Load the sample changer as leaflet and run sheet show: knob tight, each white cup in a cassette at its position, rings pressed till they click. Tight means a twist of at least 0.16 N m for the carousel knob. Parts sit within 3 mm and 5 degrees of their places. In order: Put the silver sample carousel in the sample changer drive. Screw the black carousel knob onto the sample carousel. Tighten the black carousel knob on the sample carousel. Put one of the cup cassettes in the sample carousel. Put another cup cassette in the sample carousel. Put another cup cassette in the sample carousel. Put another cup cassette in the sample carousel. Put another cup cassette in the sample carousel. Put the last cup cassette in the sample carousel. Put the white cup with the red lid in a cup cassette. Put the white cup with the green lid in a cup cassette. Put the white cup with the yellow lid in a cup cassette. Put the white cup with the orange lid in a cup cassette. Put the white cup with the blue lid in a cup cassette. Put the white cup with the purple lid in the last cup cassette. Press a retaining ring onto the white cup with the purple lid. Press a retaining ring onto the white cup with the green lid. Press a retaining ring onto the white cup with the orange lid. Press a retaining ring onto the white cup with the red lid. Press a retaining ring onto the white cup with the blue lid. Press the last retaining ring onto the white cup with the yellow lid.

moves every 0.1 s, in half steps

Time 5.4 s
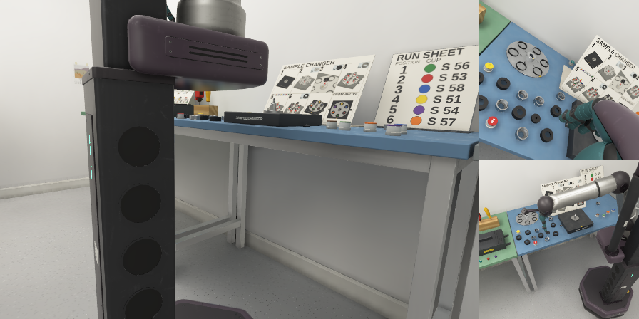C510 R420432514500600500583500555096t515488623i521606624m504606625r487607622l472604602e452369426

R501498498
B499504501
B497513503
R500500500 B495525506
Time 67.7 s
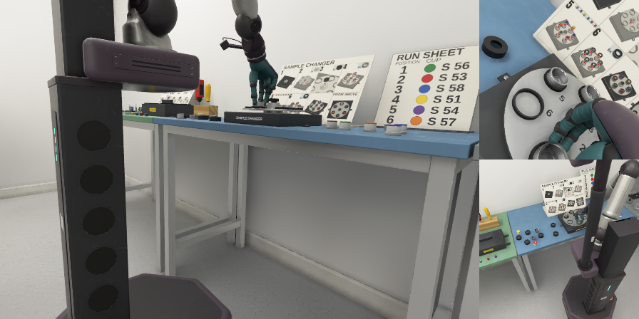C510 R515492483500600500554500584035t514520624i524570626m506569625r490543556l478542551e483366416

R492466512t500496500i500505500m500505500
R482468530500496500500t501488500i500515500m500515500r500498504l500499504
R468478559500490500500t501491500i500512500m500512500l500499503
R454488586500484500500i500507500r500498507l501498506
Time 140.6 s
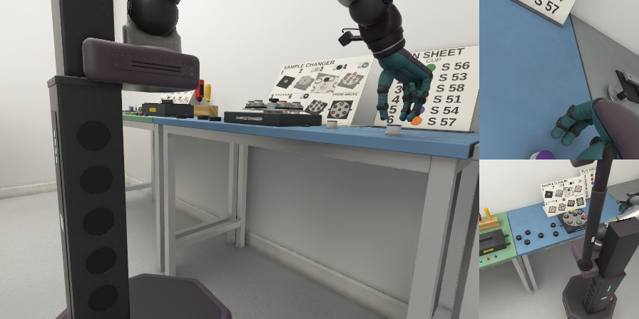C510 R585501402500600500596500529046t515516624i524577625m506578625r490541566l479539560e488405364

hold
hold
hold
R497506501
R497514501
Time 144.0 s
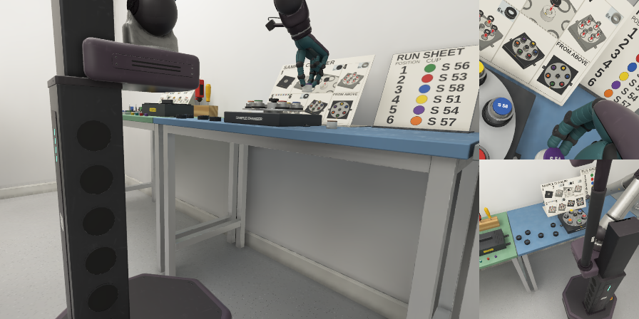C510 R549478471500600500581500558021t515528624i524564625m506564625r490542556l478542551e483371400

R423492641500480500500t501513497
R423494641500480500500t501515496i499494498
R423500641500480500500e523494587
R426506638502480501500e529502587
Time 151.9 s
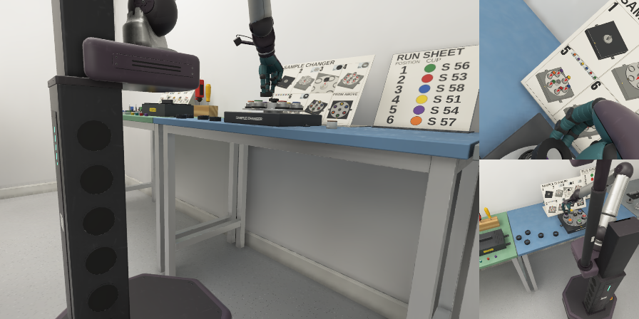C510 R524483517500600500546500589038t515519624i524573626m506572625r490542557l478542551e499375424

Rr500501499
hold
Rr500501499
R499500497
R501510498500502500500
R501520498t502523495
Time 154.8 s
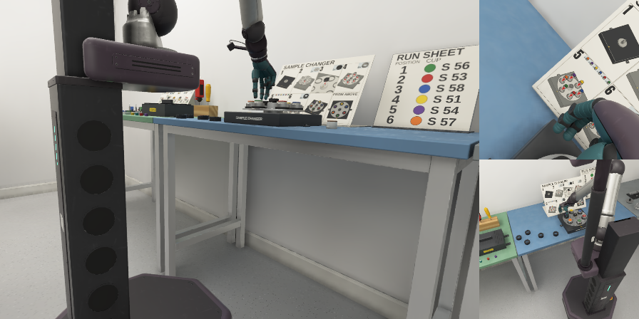C510 R516486522500600500546500589063t515507624i524586625m506586625r490541562l478540555e491370437

R387520537r500500502e494502544
R379530522r500500502l501500502e522520528
R369538508l501500502e536530532
R368544493r500500502e540536538
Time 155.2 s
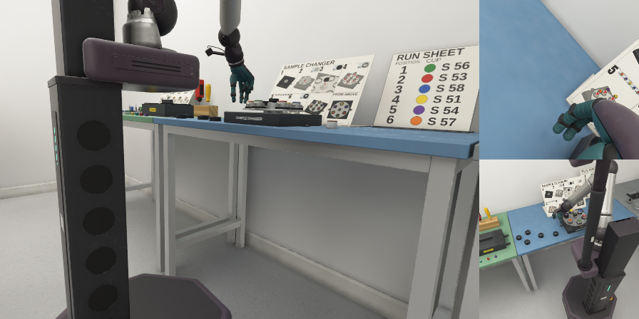C510 R495491527500600500546500589063t515508624i524585625m506586625r490541564l479539558e492372444

R382544483r500499501l500500502e539540542
R409542477r500499501e535540541
R440536479
R465526485
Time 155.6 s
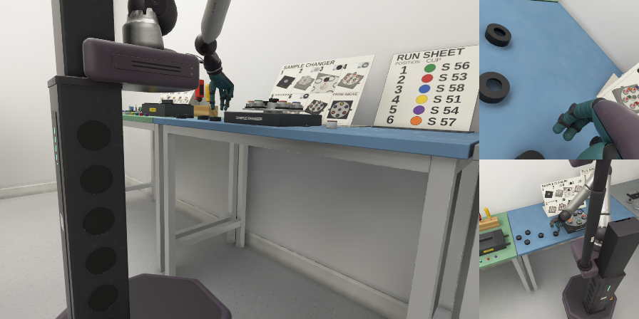C510 R477499524500600500546500589063t515508624i524585625m506586625r490540566l478539560e498379451

R484514491
hold
hold
hold
R499512497
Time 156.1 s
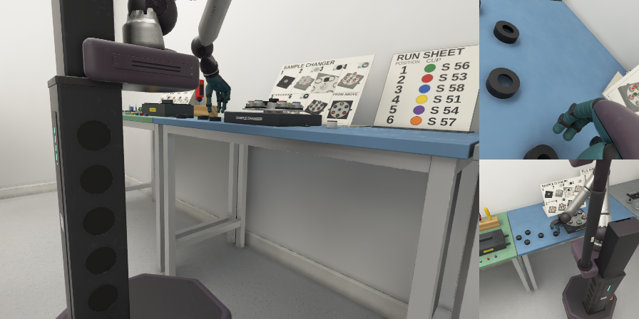C510 R475501523500600500546500589063t515508624i524585625m506586625r490540566l478539560e500381453

R499524496
R499534496
R501534498
R501524498
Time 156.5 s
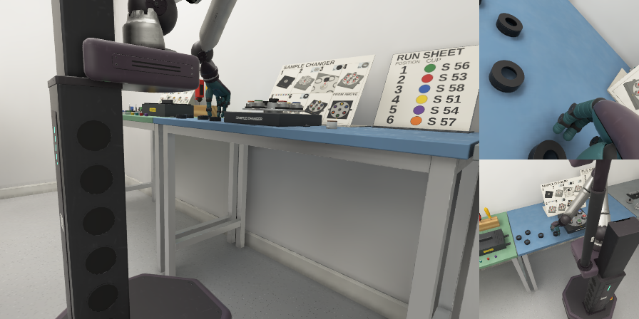C510 R476506523500600500546500589063t515508624i524585625m506586625r490540566l478539560e504386456

hold
hold
hold
R499500497t500506500i500494500m500494500
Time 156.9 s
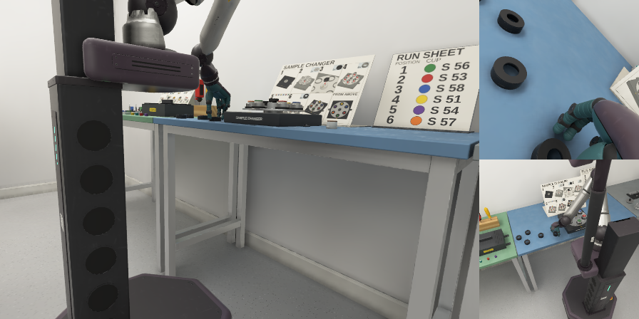C510 R476508523500600500546500589062t515508624i524585625m506586625r490540566l478539560e505387457

R499502497t500512500i500488500m500488500
Rt500512500i500488500m501488500
Rt500511500i500489500m501488500
Rt500504500i500495500m500495500
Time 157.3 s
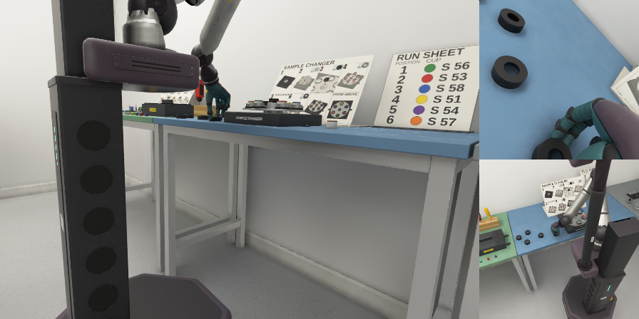C510 R475508523500600500546500589040t515517625i524573626m507573626r490540566l478539560e505388458

R499496497t501508498i499496499m500496498r500500499l500500499
R499486497t502521495i499492498m499492497r500500497l501500497
R499472496t503530491i498487496m499488495e485474481
R504452482r500500497
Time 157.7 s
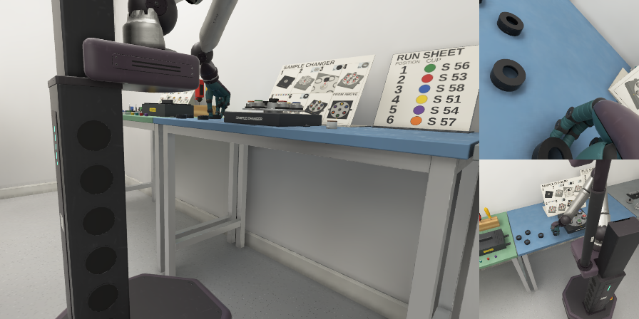C510 R475505522500600500546500589038t516520624i524573625m506573625r490540563l479539557e504386457

R510438463t502529492i498483496m500485495r500500497l501500498
R523428436500502500500l501500498
R536426413500504500500r500500497l500500498e401406378
R554430398500506500500r500500497l500500498e380410369
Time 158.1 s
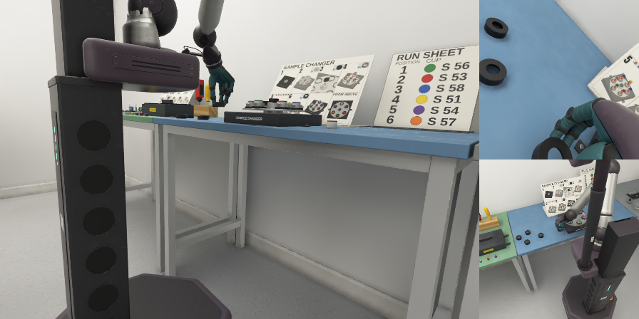C510 R480493511500600500548500588037t515520624i524573625m506572625r490540560l479540555e492371441

R566440393500506500500e359422381
R576452400500506500500t502528493i498485497m500486496r500501497l500501498e364442412
R579462412499506502500e388464437
R584470420499506502500t501527493m500487496l500501498e427482447
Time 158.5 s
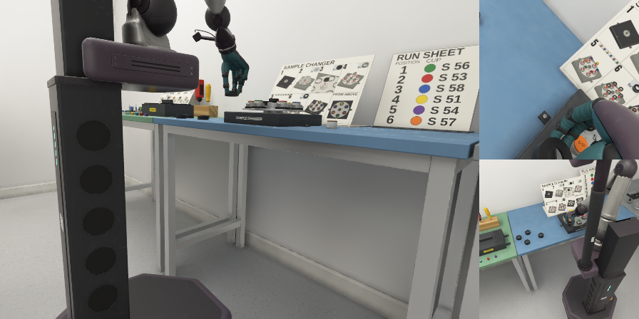C510 R493484495500600501551499586038t515520624i524573626m506572625r490541557l479540552e470360423

R597474426499506502500t501526493r499501499
R600480436498506499500t501525494i499486497l500501499
R594488450t502524494i499487497m500488497r499502499
R571500468
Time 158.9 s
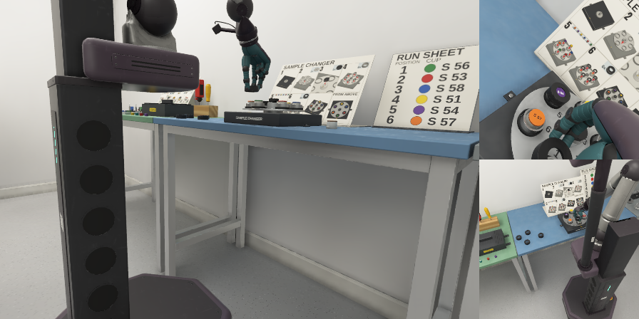C510 R510481485500600500553500585038t515520624i525573626m506573625r490542556l478541551e467360414

R543512482500502500500t502523494
R521516492m500489496
Ri498488497
Rt502522495
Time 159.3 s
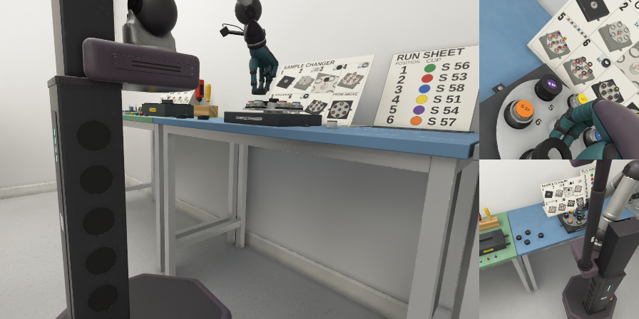C510 R515483483500600500554500584038t515519624i525572625m507572625r490543556l478542551e472363413

hold
Rt502524494i498487497
hold
Rt503525493m499488496
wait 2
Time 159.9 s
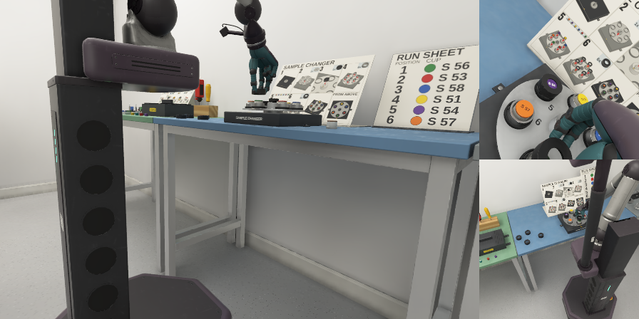C510 R515483483500600500554500584038t515519624i524572625m506572625r490543556l478542551e472363413

R498500499
Rt502526493i498486497
hold
hold
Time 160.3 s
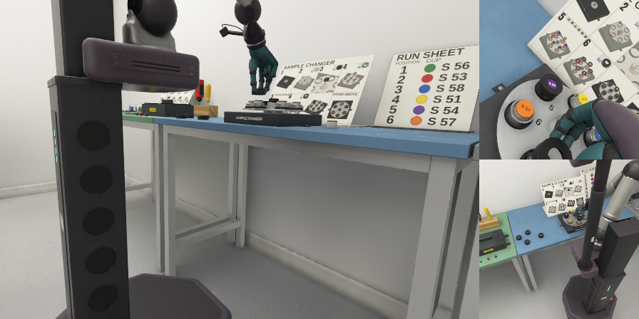C510 R514483483500600500554500584038t515520624i524573625m506572625r490543556l478542551e472363413

R501510498
R503520499
R503526499
R500524500
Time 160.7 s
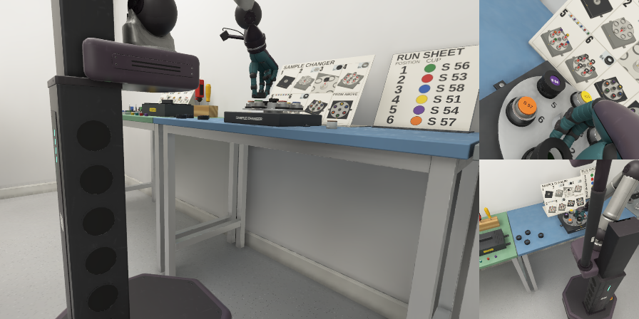C510 R515487483500600500554500584038t515520624i524573625m506572625r490543556l478542551e476364412

R498522499
R498520499
R499518497
R499516497
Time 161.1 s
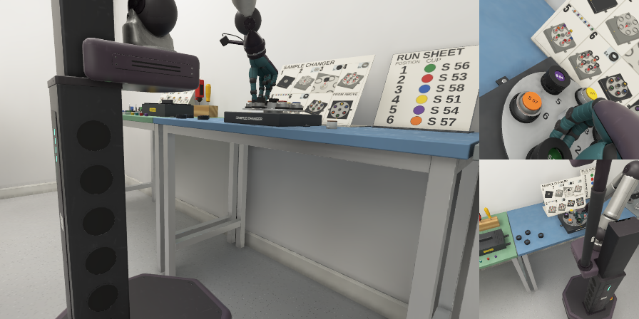C510 R515491483500600500554500584038t515520624i524573625m506572625r490543556l478542551e481366412

R499512497
R498510499
R498506499
hold
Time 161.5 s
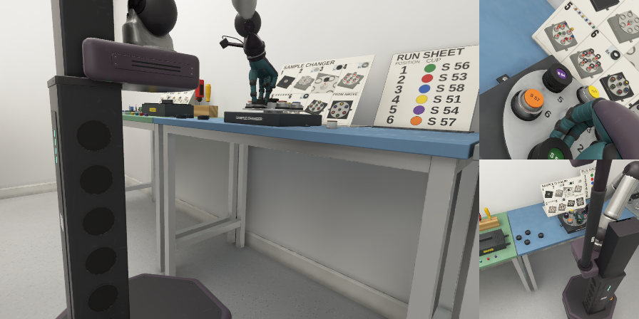C510 R515492483500600500554500584038t515519624i524573625m505572625r490543556l478542551e484368412

R498504499
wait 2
R498502499t500513498i499493499m500494499
R498498499t500501500i500500501m500499500
R498486499t500498500i500502500m500502500
R497474501t500496500i500504500m500504500
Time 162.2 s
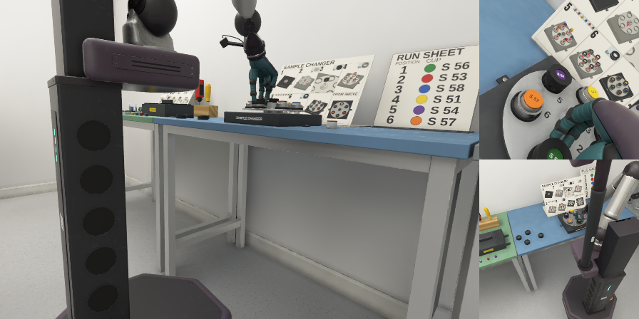C510 R515491483500600500554500584042t515517624i524574626m505574625r490543556l478542551e483367412

R491460508t500491500i500511499m500510500r500499502l500499501
R481454521500498500500t500489500i500512500m501512500r501497503l500499504
R462462547500496500500t500493500i500508500m501509500r500498506l500499503
R444474570500492500500r500499504l501499505
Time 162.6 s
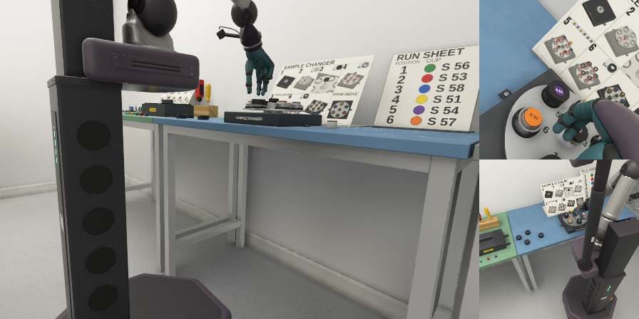C510 R511484488500600500553500585063t515507624i524586626m506585625r490540560l478540554e473362416

R430490589500490500500l501499504
R420500598500488500500t500501500r500500502l501499504e490492579
R416508603500488500500r500500502e506500580
R414516605500488500500r500500502e517508583
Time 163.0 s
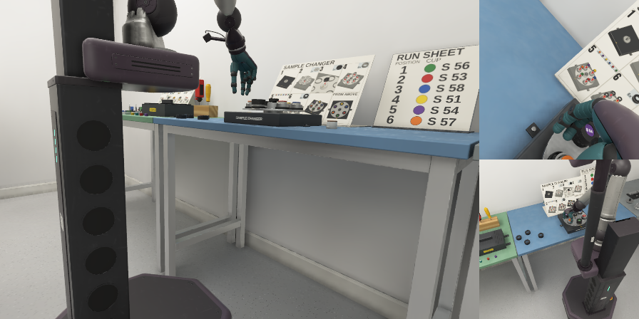C510 R497484506500600500547500589063t515508624i524586626m506586625r490540563l479539559e470360430

R411522608500488500500r500500502l500500501e526514590
R408526609500486500500r500500502
R408528611502486501500r500500502
R408532611502486501500
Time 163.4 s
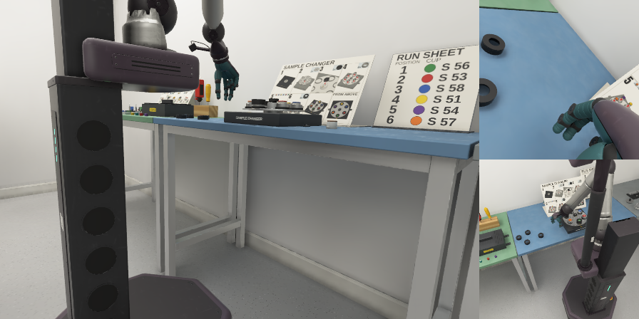C510 R481489525500600500539500592062t515508624i524586626m506586625r490540566l478539559e475364446

R410534610502488501500
R413538607500488500500
R421538596500488500500e522556602
R432538581500490500500
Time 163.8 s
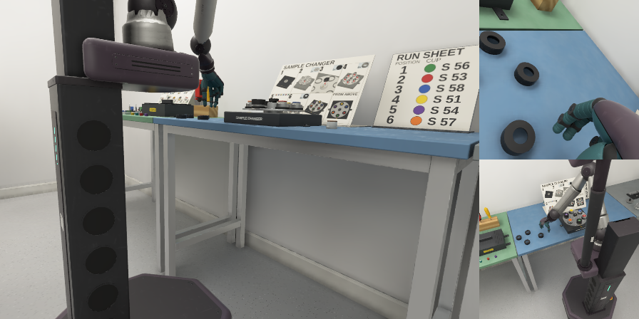C510 R466496544500600499532501595062t515508624i524586626m506586625r490540566l478539560e479372466

R449532559
R467528538503496499500
R481518519
hold
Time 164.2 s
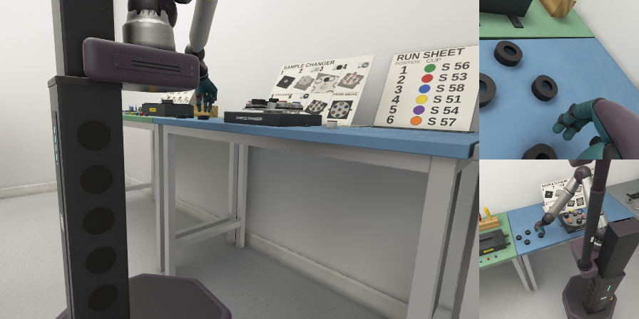C510 R460501551500600500530500595062t515508624i524586626m506586625r490540566l478539560e481379476

hold
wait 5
R501498496
hold
hold
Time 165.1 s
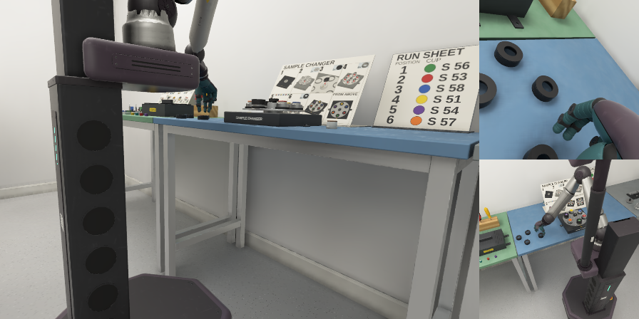C510 R460501551500600500530500595062t515508624i524586626m506586625r490540566l478539560e481379476

hold
R499510497
R497522497
R497532497
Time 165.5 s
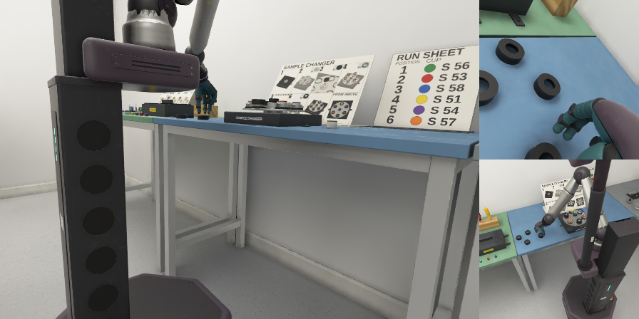C510 R460503551501600500530500595062t515508624i524586626m506586625r490540566l478539560e482381477

R499534497
R499524497
hold
hold
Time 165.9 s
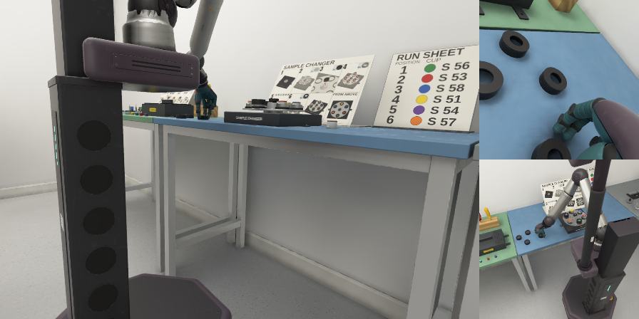C510 R460507551500600500530500595062t515508624i524586626m506586625r490540566l478539560e484385480

hold
R501500498t500507500i500495500m500494500
Rt500513500i500489500m500488500
Ri500489500m500488500
R501500498t500511500i500488500m500488500
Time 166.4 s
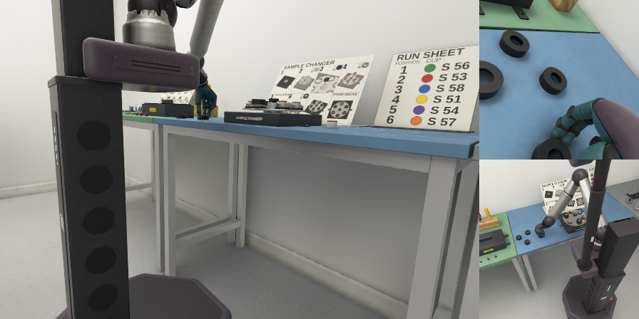C510 R460508551500600500530500595043t515518624i524577626m506576625r490540566l478539560e484385480

Rt500502500i500498500m500499500
R501496498t501513498i499495499m500495498r500500498l501500498
R501484496t502525494i498491497m499490496r500500497
R504468495t503529492i498487497m499487496l501500497
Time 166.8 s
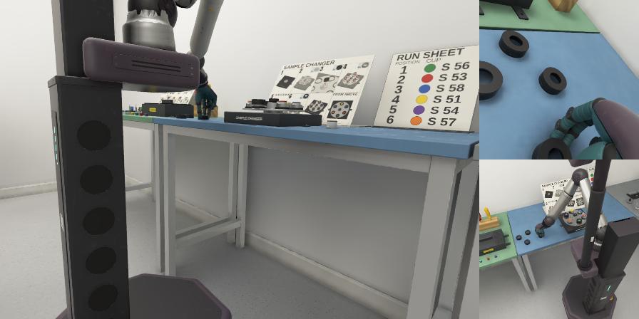C510 R460507551500600500530500595039t515520624i524574625m506574625r490540564l479539558e484384480

R516446482t502527492m500487496r500500497
R535432463499502502500t502529491i499484497m500484495r500500497l501500497
R561426435499504502500e479430403
R582426415500504500500r500500497l500500498
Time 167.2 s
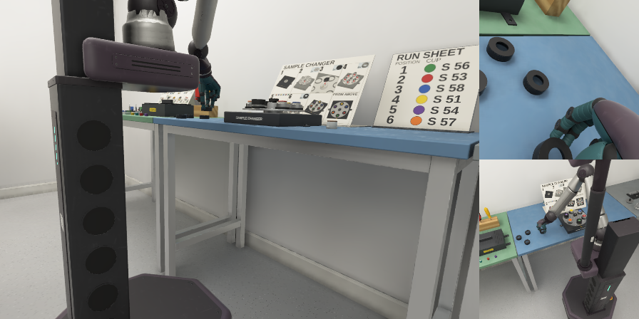C510 R465497546500600500531500595037t515521624i524573625m506574625r490540561l479539555e480374469

R597434401500506500500l500500498
R603444394t502527492i498486497r500501497l500500498
R606454391500506500500t501526493i498487497m500486496l500501498
R607460389t501525493r500501498
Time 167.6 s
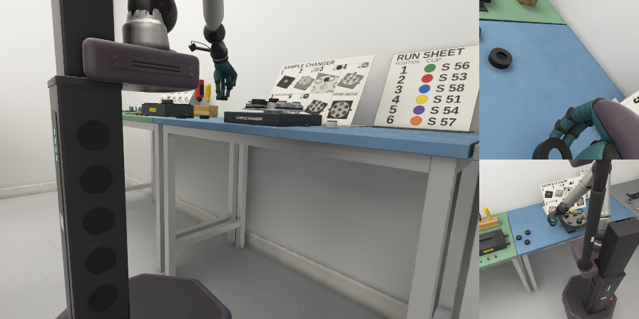C510 R483486528500600500534500594037t515521624i524573625m506574625r490540558l479540553e473364448

R607468389500506500500i498488497r500501499l500501499
R604474391t502524493m500487496l500501499
R592486402500504500500t502523494r499501499
R579496418r499501499l500501499e503498459
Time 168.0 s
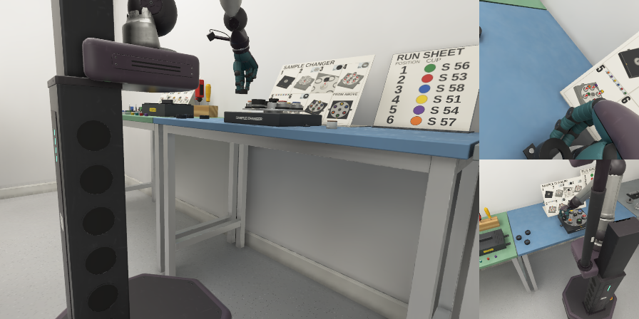C510 R502481510500600501536499593038t515520624i524573625m507574625r490541557l478541551e471361434

R554508444t502525493e516504476
R531514468498502499500r500502499e526508485
R513514485e525508487
Re514506494
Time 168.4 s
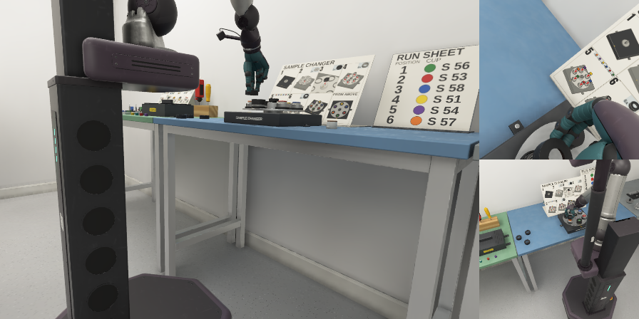C510 R509483503500600500537500593038t515521624i524573625m507574625r490543556l478542551e475362430

hold
hold
hold
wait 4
R497512497
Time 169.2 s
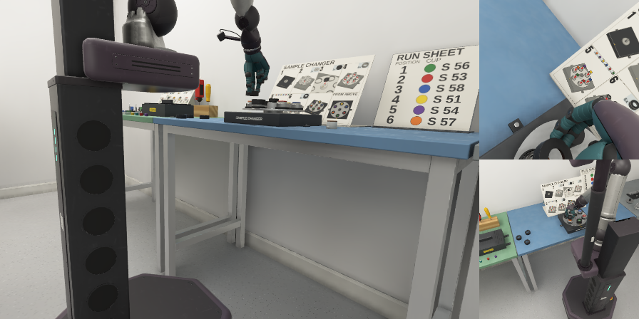C510 R510483503500600500537500593038t515521624i524573625m507574625r490543556l478542551e475362429

R497522497
R497528497
R499524497502500501500
R498520499
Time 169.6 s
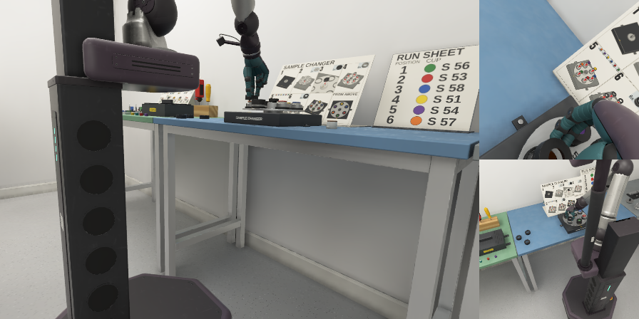C510 R509488503500600500537500593038t515521624i524573625m507574625r490543556l478542551e484366425

R498518499e548528474
R498516499e540526479
R499516497e535524482
R499514497e528520486
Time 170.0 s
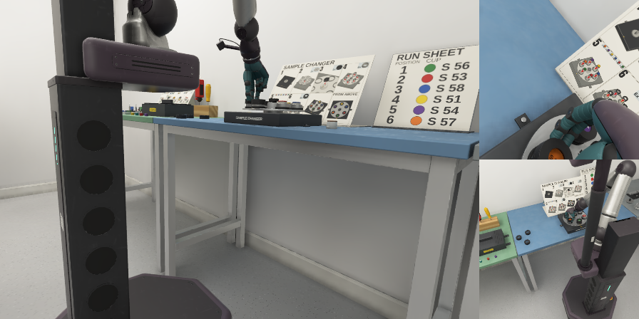C510 R509491503500600500537500593038t515521624i524573625m507574625r490543556l478542551e491370421

R499510497e523518488
R499508497e515512492
Rt503526493m499486496e512508495
Rt503527492i499487497m499485496
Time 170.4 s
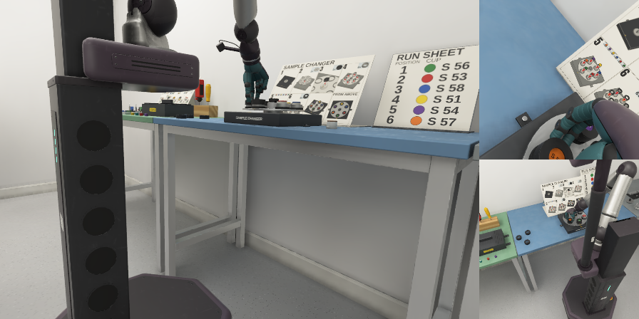C510 R509492503500600500537500593037t515521624i524573625m506574625r490543556l478542551e493372420

Rt503528492
hold
R499504497t502521495i498490498m500489497
R499502497t501507499i499497500m500496499
R499498497t500499500i500501500m500501500
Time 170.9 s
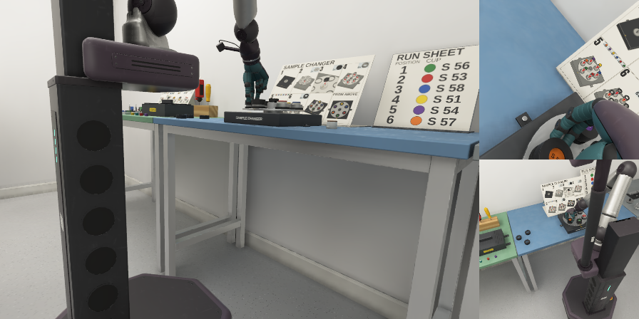C510 R509492503500600500537500593039t515520624i524574625m506575625r490543556l478542551e493372421

R499486497t500497500i500503500m500503500
R496474501t500495500i500505500m500505500
R484466510t500487500i500512500m500512500r500498504l500499504
R469468524500498500500t500489500i500510500m500509500l500499503
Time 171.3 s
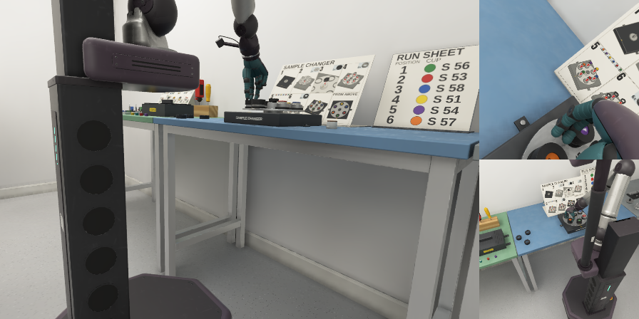C510 R508488504500600500537500593056t515511624i524583626m506583625r490542558l478541553e486367424

R445480546t500493500i500506500m500505500r500498507l501498506
R426490569500496500500t500499500r500499504l500500503e494496546
R408500590500494500500r500500504l500500503e523514554
R399506604500492500500r500500502l500500502e541526570
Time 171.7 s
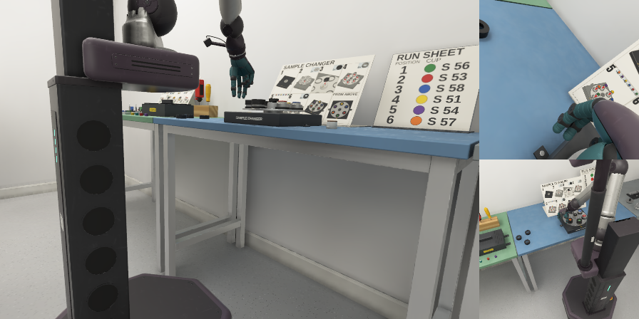C510 R495486516500600500535500594063t514508624i524586626m506586625r490541563l478540557e483365432

R398512614500490500500r500500502e547536589
R402514622500490500500r500500502e547544603
R409518626500490500500l501500501e541552614
R415520628502492501500r500499501e531558619
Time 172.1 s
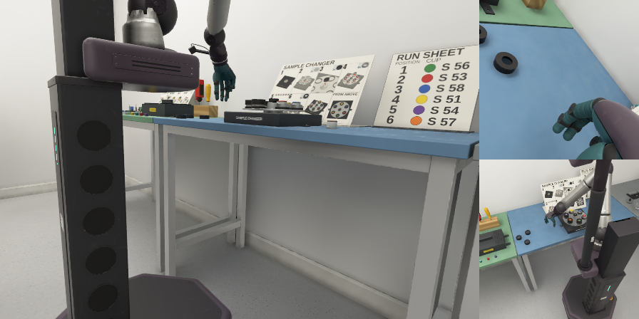C510 R478489538500600499529501596063t515508624i524586626m506586625r490541565l479540559e491373449

R421522630502492501500e520564622
R424524631503492499500l500499501e508568620
R432526634501490498500e499574620
R440528634501492498500e491578613
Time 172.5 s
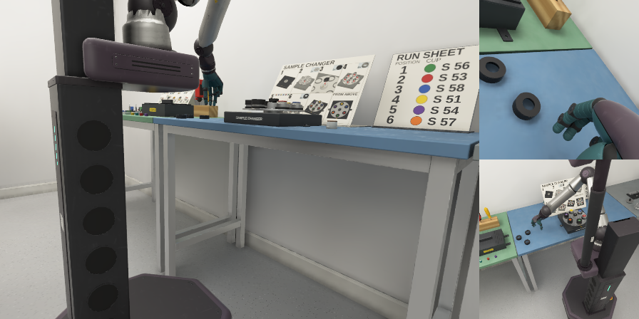C510 R464494562500600499524501597063t515508624i524586626m506586625r490540566l479539560e493384471

R452530623502492501500
R463530608
R477526577502496501500
R488522551
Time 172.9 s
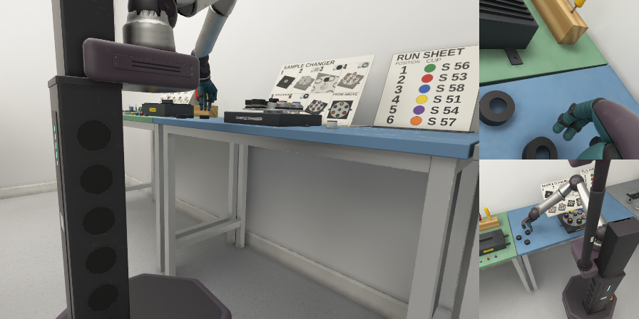C510 R457500580500600499521501598063t515508624i524586626m506586625r490540566l478539560e491397487

R495512523
R499504508
hold
hold
hold
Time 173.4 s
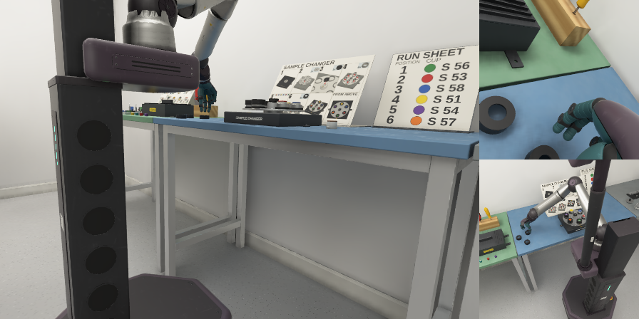C510 R457501582500600500521500598063t515508624i524586626m506586625r490540566l478539560e490400489

hold
hold
R501496496
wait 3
R501510498
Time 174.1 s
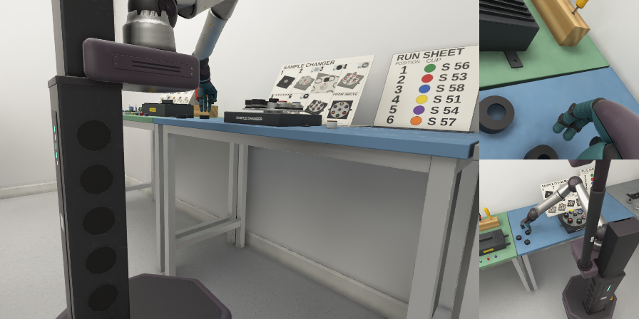C510 R457501582500600500521500598063t515508624i524586626m506586625r490540566l478539560e490400489

R501524498
R501534498
R501536498
R501524498
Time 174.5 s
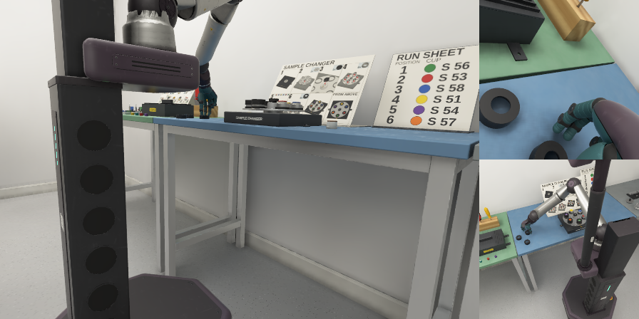C510 R458507582500600500521501598063t515508624i524586626m506586625r490540566l478539560e490402491

hold
hold
hold
R499500496t500506500i500494500m500494500
Rt500512500i500488500m500488500
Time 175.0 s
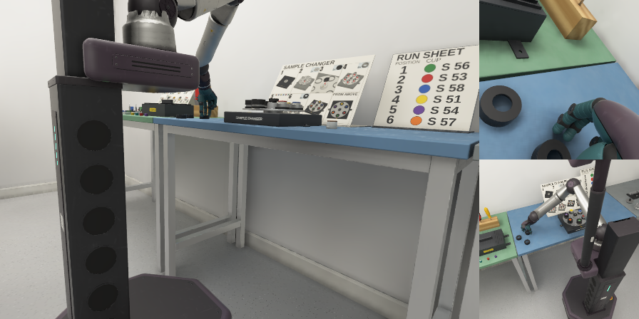C510 R458508582500600500521500598057t515511624i524583626m506583625r490540566l478539560e490403492

R499500496t500512500i500488500m500488500
Rt500511500i499488500m500488500
Rt501500500i499494500m501500500
R499496496t501508499i499496499m500496499r500500499l500500499
